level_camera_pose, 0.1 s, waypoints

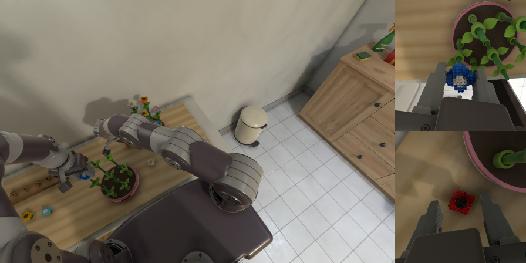R -371 819 445, 4 96 26, 99 -1 -13, 53. L -421 651 209, 0 100 0, 96 0 27, 37. Base. Camera 877, 0 85 52, 100 0 0
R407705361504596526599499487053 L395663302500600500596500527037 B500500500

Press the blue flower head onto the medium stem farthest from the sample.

R407706361504597525599499486053 L395664301500600500596500528000
